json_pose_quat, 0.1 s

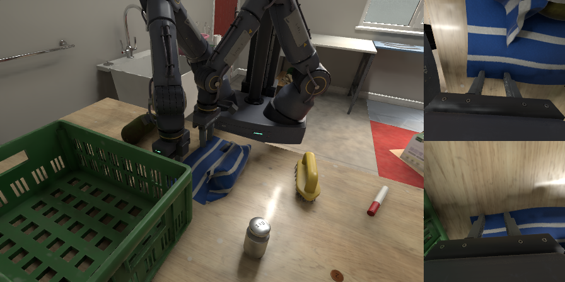R 511 -134 16, 0 0 -100, -99 16 0, 40. L 324 -101 15, 0 0 -100, 99 -16 0, 40. Base. Camera 975 124 480, -79 -25 -56, -33 94 4
{"right": {"position": [0.511, -0.134, 0.016], "rotation": [0.001, 0.647, -0.762, -0.001], "gripper": 0.040}, "left": {"position": [0.324, -0.101, 0.015], "rotation": [0.001, -0.760, -0.650, 0.000], "gripper": 0.040}, "base": [0.000, 0.000, 0.000]}

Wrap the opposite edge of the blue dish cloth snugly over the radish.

{"right": {"position": [0.511, -0.135, 0.012], "rotation": [0.001, 0.648, -0.762, 0.000]}, "left": {"position": [0.324, -0.101, 0.012], "rotation": [0.000, -0.760, -0.649, 0.000]}}
